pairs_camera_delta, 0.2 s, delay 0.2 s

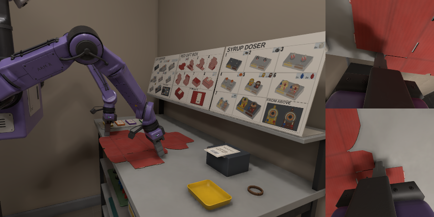R -9 196 863, 30 90 31, 43 16 -89, 0. L -320 145 1128, -12 98 13, 42 17 -89, 0. Base. Camera 1225, 2 -98 -18

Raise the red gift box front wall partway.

R: position x=-7 y=+0 z=-1 rotation rx=+0.0 ry=+0.9 rz=+0.7 | L: position x=+3 y=+0 z=-2 rotation rx=-0.1 ry=+0.1 rz=-0.6 | base forward=+0 left=+0 turn_left=+0.0
